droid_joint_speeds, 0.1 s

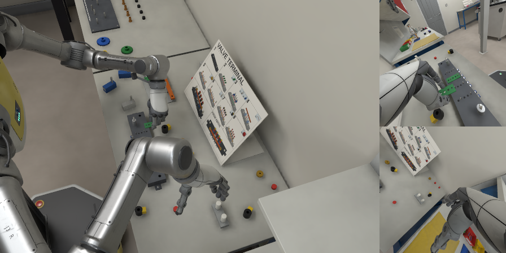R joints 33 85 -24 128 71 -84 32, 538 -433 369, -17 -26 -95, 95 20 -23, 104, tips 9 -10 133, 25 112 135, 6 113 135, -11 113 131. L joints 32 23 -34 97 74 -86 -37, 533 49 93, -22 -2 -98, 2 100 -3, 9, tips 16 -33 133, 16 -68 135, 7 -48 68, -11 -47 60. Torso joints 840. Base. Camera 371 -798 1221, 21 56 -80, 94 -33 2

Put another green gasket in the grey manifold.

[0.00, 0.00, 0.00, 0.00, 0.00, 0.00, 0.00, 0.00, 0.000, 0.000, 0.000, 0.000, 0.000, 0.000, 0.000, 0.000, 0.000, 0.000, 0.000, 0.000, -0.03, -0.32, -0.29, 0.07, -0.35, 0.18, 0.36, 1.00, 0.000, 0.010, 0.001, 0.000, -0.015, 0.005, 0.000, 0.000, 0.000, 0.000, 0.000, 0.000, 0.000, 0.000, 0.000, 0.00]
